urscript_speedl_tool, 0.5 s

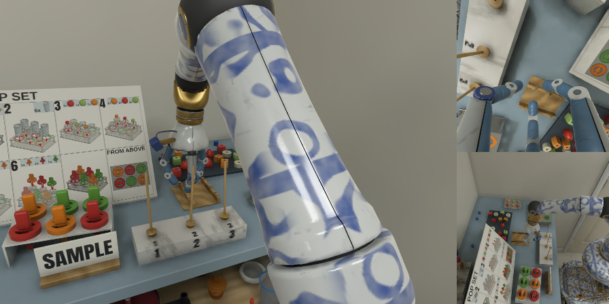R -83 356 640, -6 100 -2, -33 0 94, 38, tips 0 -27 146, 24 13 147, -23 14 147. Base. Camera 438, 2 40 92, 100 -5 0

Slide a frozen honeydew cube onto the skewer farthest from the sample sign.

speedl(in_tool([0.000, 0.000, 0.000, 0.00, 0.00, 0.00]), a=5)
rq_move(185)
set_thumb([0.000, 0.000, 0.000])
set_index([0.000, 0.000, 0.000])
set_middle([0.000, 0.000, 0.000])
set_base([0.049, -0.023, 0.000])
